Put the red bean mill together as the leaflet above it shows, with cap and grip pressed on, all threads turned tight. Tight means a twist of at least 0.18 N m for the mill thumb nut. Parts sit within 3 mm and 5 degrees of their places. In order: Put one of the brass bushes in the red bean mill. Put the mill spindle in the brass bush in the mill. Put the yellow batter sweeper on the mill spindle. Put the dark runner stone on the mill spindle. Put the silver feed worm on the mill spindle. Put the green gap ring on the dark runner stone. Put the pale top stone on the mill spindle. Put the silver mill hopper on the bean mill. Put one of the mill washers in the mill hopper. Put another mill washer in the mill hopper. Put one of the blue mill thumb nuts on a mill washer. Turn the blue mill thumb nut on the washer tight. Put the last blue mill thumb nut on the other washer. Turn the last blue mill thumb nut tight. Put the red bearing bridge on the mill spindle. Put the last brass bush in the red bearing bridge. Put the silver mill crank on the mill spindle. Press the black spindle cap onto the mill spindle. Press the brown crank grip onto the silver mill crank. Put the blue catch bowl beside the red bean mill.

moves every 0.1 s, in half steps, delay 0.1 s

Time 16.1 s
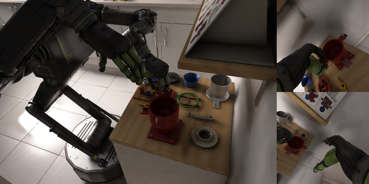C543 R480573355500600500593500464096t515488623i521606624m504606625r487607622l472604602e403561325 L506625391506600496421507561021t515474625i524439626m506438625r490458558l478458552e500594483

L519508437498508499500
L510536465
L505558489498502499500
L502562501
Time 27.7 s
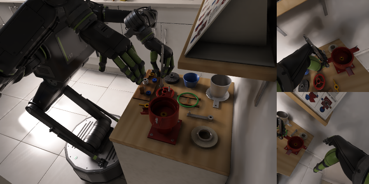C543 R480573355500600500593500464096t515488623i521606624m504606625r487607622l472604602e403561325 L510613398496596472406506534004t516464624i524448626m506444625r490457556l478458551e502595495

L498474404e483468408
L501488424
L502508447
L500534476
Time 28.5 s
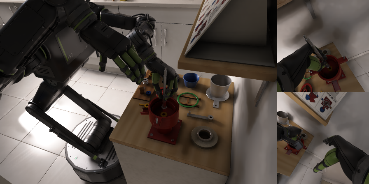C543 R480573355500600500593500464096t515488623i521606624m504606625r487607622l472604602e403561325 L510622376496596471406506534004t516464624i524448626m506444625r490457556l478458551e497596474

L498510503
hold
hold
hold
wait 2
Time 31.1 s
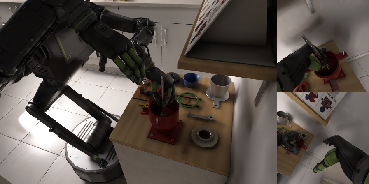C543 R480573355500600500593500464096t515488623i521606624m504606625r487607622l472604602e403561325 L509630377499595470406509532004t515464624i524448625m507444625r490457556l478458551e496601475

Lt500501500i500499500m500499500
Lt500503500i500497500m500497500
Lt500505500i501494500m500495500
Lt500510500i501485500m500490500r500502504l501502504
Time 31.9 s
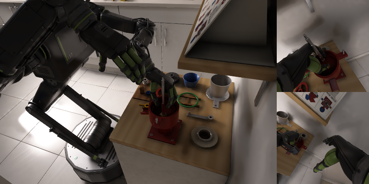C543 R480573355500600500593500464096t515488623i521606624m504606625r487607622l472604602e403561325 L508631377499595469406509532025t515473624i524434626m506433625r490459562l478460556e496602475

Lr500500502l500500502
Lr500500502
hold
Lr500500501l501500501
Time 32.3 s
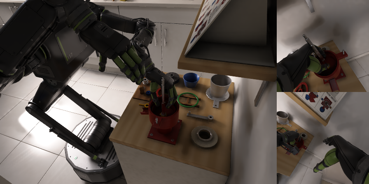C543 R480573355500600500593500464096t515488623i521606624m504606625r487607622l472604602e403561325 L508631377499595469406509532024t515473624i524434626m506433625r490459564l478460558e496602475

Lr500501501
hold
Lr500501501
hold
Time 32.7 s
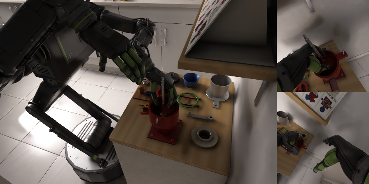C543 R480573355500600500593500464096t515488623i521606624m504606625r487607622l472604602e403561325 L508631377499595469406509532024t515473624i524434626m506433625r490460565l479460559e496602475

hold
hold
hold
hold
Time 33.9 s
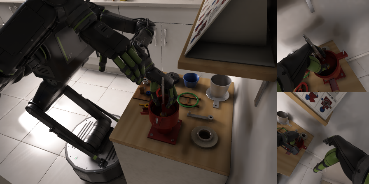C543 R480573355500600500593500464096t515488623i521606624m504606625r487607622l472604602e403561325 L508631377499595469406509532024t515473624i524434626m506433625r490460566l479460559e496602475

L510476537
L508476543500510500500
L502484538500518503500
L495490531500520503500
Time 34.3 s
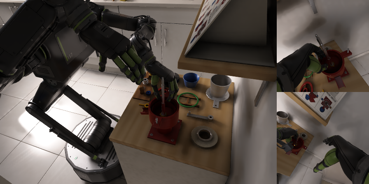C543 R480573355500600500593500464096t515488623i521606624m504606625r487607622l472604602e403561325 L510627383497595470407509536024t515473624i524433626m506433625r490460566l479460559e498601481

L491494526499516502500
L492496514499510502500
hold
hold
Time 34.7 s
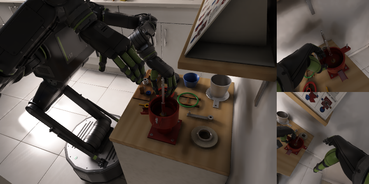C543 R480573355500600500593500464096t515488623i521606624m504606625r487607622l472604602e403561325 L508626387493595470411508545024t515473624i524433626m506433625r490460566l479460559e500601488

L500498503
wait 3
L500500503
hold
hold
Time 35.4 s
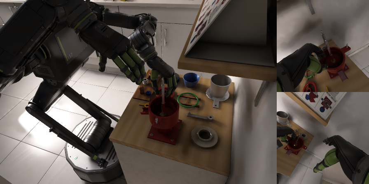C543 R480573355500600500593500464096t515488623i521606624m504606625r487607622l472604602e403561325 L509626387493595470411508545024t515473624i524433626m506433625r490460566l479460559e500601488

hold
Lt500501500i500498500m500501500
Lt500509502i499489502m499509494
Lt500523502i497475502m499519478
Lt500532500i495468499m500520462
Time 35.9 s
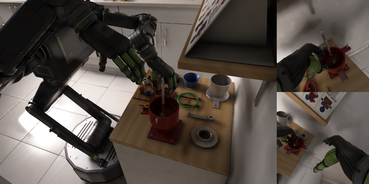C543 R480573355500600500593500464096t515488623i521606624m504606625r487607622l472604602e403561325 L509627387493595470411508545030t515478626i523426627m506440621r490460566l479460559e500601488

Lt500530497i493474496m499513462
Li494485496m501503477
Lm501501490
Lm501500494
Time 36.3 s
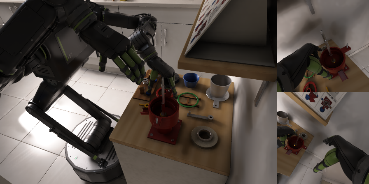C543 R480573355500600500593500464096t515488623i521606624m504606625r487607622l472604602e403561325 L509627387493595470411508545070t515510624i516396624m506456580r490460566l479460559e500601488

hold
L496498509500504500500t500485501i499511501m500500497
L491498519499510502500t500484500
L488502531499516502500t500487498i499513500
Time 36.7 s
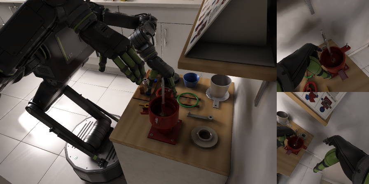C543 R480573355500600500593500464096t515488623i521606624m504606625r487607622l472604602e403561325 L508627388492595470412507547060t515504624i515402625m506456575r490460566l479460559e500602489

L482504539499522502500t500491492i500513489
L480506545499526504500t501489485i501514484e503502557
L479508546499528504500t501490486i502511485
L480512545499528504500t501491491i501507494
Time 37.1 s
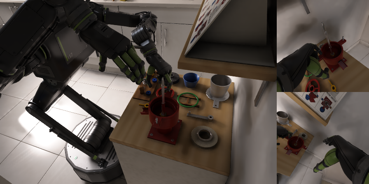C543 R480573355500600500593500464096t515488623i521606624m504606625r487607622l472604602e403561325 L505628396485595471421506561034t516487613i516420612m506457575r490460566l479460559e500603499

L479516542499528504500i501504497m500500499r500500499
L483520537500528503500t500496498i500502499m500500499r500499500
L484526533500528503500t500499499i500502499
L486532527500526503500t500497499i500504499m500500499r500500499l500500499
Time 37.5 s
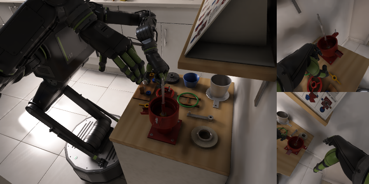C543 R480573355500600500593500464096t515488623i521606624m504606625r487607622l472604602e403561325 L501632404478594475435505576024t516481607i517426608m506457574r490460566l479460559e499605510

L486534522500528503500t500501500i500501500m500500501r500501500l500501500
L487538518500528503500t500498499i500503499m500500499r500500499l500500499
L488540513500528503500t501500500i500499500m500500501r500500501l500500501
L487544511500528503500t500499500
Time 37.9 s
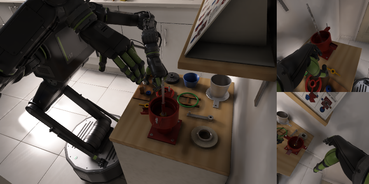C543 R480573355500600500593500464096t515488623i521606624m504606625r487607622l472604602e403561325 L498640409471594481452503587022t516479606i517429607m506457573r490460565l478461558e498608515

L489544509500528503500
L488546506500528503500
L489546505502528501500
L489546505502528501500
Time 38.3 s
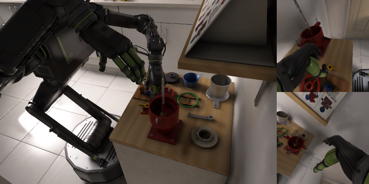C543 R480573355500600500593500464096t515488623i521606624m504606625r487607622l472604602e403561325 L495650410466593488471502596022t516479606i517427607m506457574r490460566l478461560e496612515

L489544505502528501500
L488544503502526501500
L488542503502526501500
L490536503502522501500e497510480
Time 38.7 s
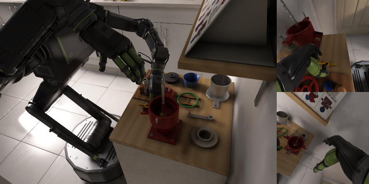C543 R480573355500600500593500464096t515488623i521606624m504606625r487607622l472604602e403561325 L493660411463593496491500600022t516479606i517427607m506457574r490460566l478461560e495616512

L493526502502516501500
L496512502500510500500
L498506503
hold
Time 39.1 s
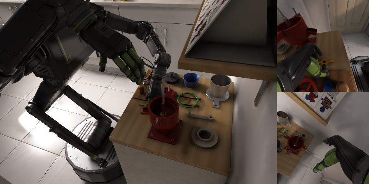C543 R480573355500600500593500464096t515488623i521606624m504606625r487607622l472604602e403561325 L491665411462593501502500600022t516479606i517427607m506457574r490460566l478461560e494618508

hold
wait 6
L497496500
hold
L497498500
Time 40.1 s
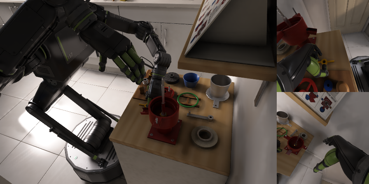C543 R480573355500600500593500464096t515488623i521606624m504606625r487607622l472604602e402561325 L491665411462593501502500600022t516479606i517427607m506457574r490460566l478461560e494618509

hold
hold
L498514499
L500528497500502500500
L498532499
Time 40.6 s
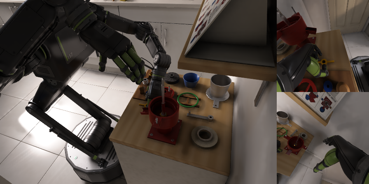C543 R480573355500600500593500464096t515488623i521606624m504606625r487607622l472604602e402561325 L491668411462593501502500600022t516479606i517427607m506457574r490460566l478461560e494619508

L499526502
L499516502
Lt499495500i500505500
Lt499495501
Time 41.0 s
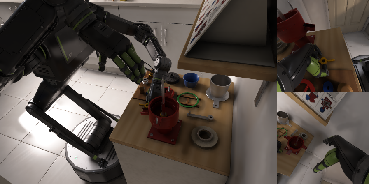C543 R480573355500600500593500464096t515488623i521606624m504606625r487607622l472604602e403561325 L492671410463593501502500600022t518479606i517427607m506457574r490460566l478461560e493621507

hold
Li501505501
hold
Lt498497500i500505500
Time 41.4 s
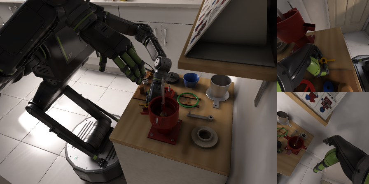C543 R480573355500600500593500464096t515488623i521606624m504606625r487607622l472604602e403561325 L492671410463593502502499600015t519475606i518434608m506457574r490460566l478461560e493621506

Lt498497500i500506499
Lt498497501
Lt499496501i501505500
Lt498499500i500501500
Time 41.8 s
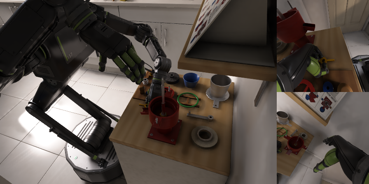C543 R480573355500600500593500464096t515488623i521606624m504606625r487607622l472604602e403561325 L492671410463593502502499600010t519473606i518439608m506457574r490460566l478461560e493621506

Lt498497498i500503498m500500497r500500497l501500498
hold
Lt498498499m500500497r500500497l501500497
Lm500500497r500500497
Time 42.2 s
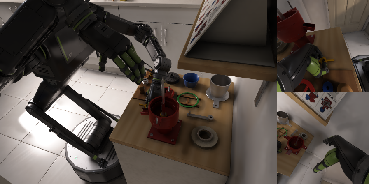C543 R480573355500600500593500464096t515488623i521606624m504606625r487607622l472604602e403561325 L492671410463593502502499600010t519472606i518438608m506457571r490460563l479461557e493621506

Lm500500497r500500497l500500498
hold
Lm500500497r500499498l500499498
L496506505
L496486505497498500500
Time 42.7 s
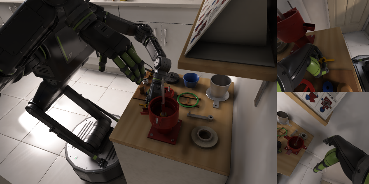C543 R480573355500600500593500464096t515488623i521606624m504606625r487607622l472604602e403561325 L492671410463593502502499600010t519472606i518438608m506456567r490460560l479460555e493621506

L499460504497494500500
L502436501497482500500i500503499m500499500r500499499
L500426500497470500500t500500499r500499500e514464528
L501424498499464502500m500500501
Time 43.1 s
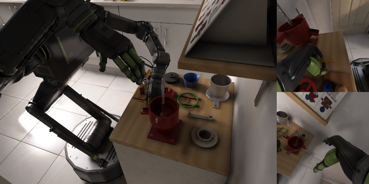C543 R480573355500600500593500464096t515488623i521606624m504606625r487607622l472604602e403561325 L492662410462593497493500600010t518472606i518438608m506456566r490459559l479460554e494619509

L505424494500462500500
L508426489500462500500m500500501l500500501
L511426485500462500500
L510428483500464500500t500498500
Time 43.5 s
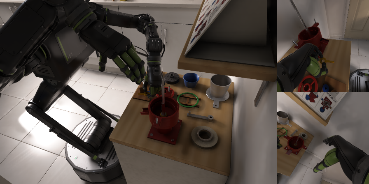C543 R480573355500600500593500464096t515488623i521606624m504606625r487607622l472604602e403561325 L493647408465593487466500594010t518473606i518439608m506456567r490458560l478460554e497611513

L510428480500462500500t500497499i500503498
L510430475499462502500i500503499l501500500
L513430472499462502500t500498499
L515430469500462500500t500499499
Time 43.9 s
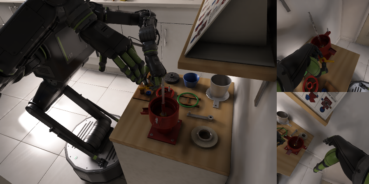C543 R480573355500600500593500464096t515488623i521606624m504606625r487607622l472604602e403561325 L496632403469592478441500581009t518471607i518438608m506456568r490458560l479459555e499604510

L516430467500462500500
L518430466500462500500e509454447
L517430463500462500500e507446443
L518430461500464500500e502450437
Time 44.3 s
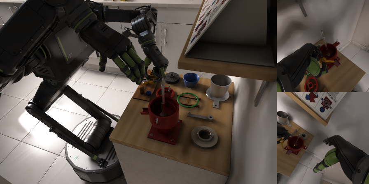C543 R480573355500600500593500464096t515488623i521606624m504606625r487607622l472604602e403561325 L500617395477593470421500561010t518472607i518438608m506456568r490458560l479459555e502596500

L518432461500464500500e497454433
L519432460500462500500e494448431
L519436460500462500500
L518436459500462500500
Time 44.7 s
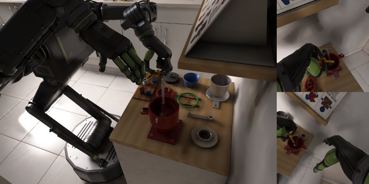C543 R480573355500600500593500464096t515488623i521606624m504606625r487607622l472604602e402561325 L505603385485593465407499537010t518472607i518438608m506456568r490458560l479459555e501585486

L518442459500464497500
L515460466500466497500
L511482478500472500500
L505506489500482500500
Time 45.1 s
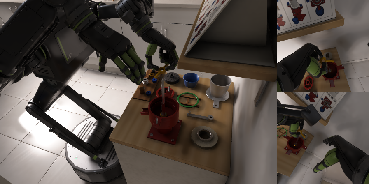C543 R480573355500600500593500464096t515488623i521606624m504606625r487607622l472604602e403561325 L509593377495593463401500512010t518472607i518438608m506456568r490458560l479459555e497575472

L501520498498490499500
L500518503
hold
L498500503
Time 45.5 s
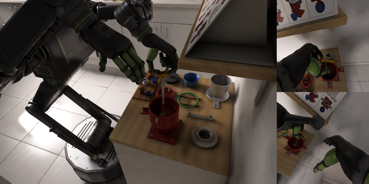C543 R480573355500600500593500464096t515488623i521606624m504606625r487607622l472604602e403561325 L510596376498593462400500505010t518472607i518438608m506456568r490458560l479459555e495576469

hold
hold
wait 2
L499506504499500504500
L500516507500500507500
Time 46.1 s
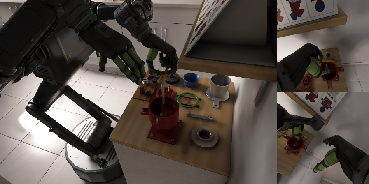C543 R480573355500600500593500464096t515488623i521606624m504606625r487607622l472604602e403561325 L510597376498593462400500506010t518472607i518438608m506456568r490458560l479459555e495576469

L500524507500500507500
L498528503
L498540503500496500500e502516501
L498552503500492500500
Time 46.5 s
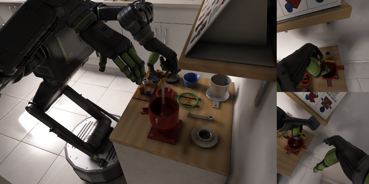C543 R480573355500600500593500464096t515488623i521606624m504606625r487607622l472604602e403561325 L510602376494592462400495506010t518472607i518438608m506456568r490458560l479459555e496580470

L498562503500490500500
L498570503500490500500
L499576502498490499500
L499572502498490499500
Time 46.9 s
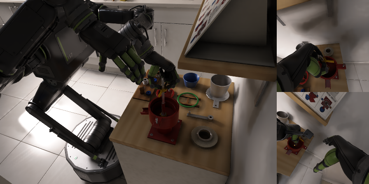C543 R480573355500600500593500464096t515488623i521606624m504606625r487607622l472604602e403561325 L509615376496592462400495499010t518472607i518438608m506456568r490458560l479459555e496586470

L498558503500492500500e496524495
L498542503e497518498
L499526502e497516498
L499518502e498508499
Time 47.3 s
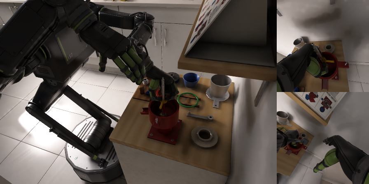C543 R480573355500600500593500464096t515488623i521606624m504606625r487607622l472604602e403561325 L509628376498592461400496493010t518472607i518438608m506456568r490458560l479459555e496593470

L499510504e500502497
Le500502500
hold
L499496502
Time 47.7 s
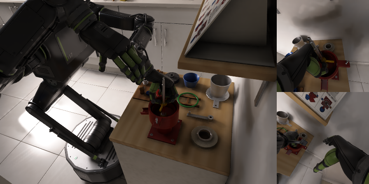C543 R480573355500600500593500464096t515488623i521606624m504606625r487607622l472604602e403561325 L509631376498592462400496493010t518472607i518438608m506456568r490458560l479459555e496594470

L499498502
L499510502
L499522502
L499526504
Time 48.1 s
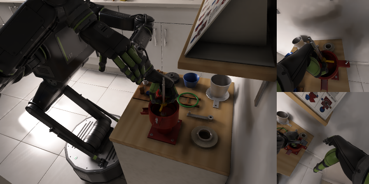C543 R480573355500600500593500464096t515488623i521606624m504606625r487607622l472604602e403561325 L509632376498592461400496494010t518472607i518438608m506456568r490458560l479459555e496595470

L499522504t500499499i500503499
L500512503i500501500
L499502502t500501500i500499500
Lt500504501i500497500
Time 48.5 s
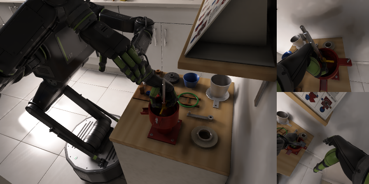C543 R480573355500600500593500464096t515488623i521606624m504606625r487607622l472604602e403561325 L510637376498592461400496493010t518472607i518438609m506456568r490458560l479459555e495598470

Lt499506500i499495499
Li499492499m500500503r500500502l500500502
Lt499502499m500501505r500501504
Lm500501505r500501505
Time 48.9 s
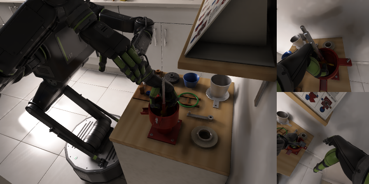C543 R480573355500600500593500464096t515488623i521606624m504606625r487607622l472604602e403561325 L510637376498592461400496493018t517477607i517433608m506456568r490458560l479460555e495598470

Li500499500r500501503l500500502
L499496502t500499500m500500502r500500502
L499494502
Ll500501501
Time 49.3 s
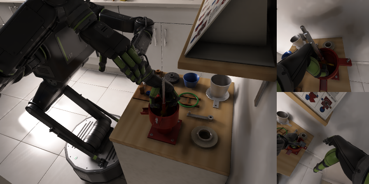C543 R480573355500600500593500464096t515488623i521606624m504606625r487607622l472604602e403561325 L510637376498592461400495493019t517477606i517429608m506457573r490460565l479460558e495598470

hold
hold
L498480503l500501501
L499464504
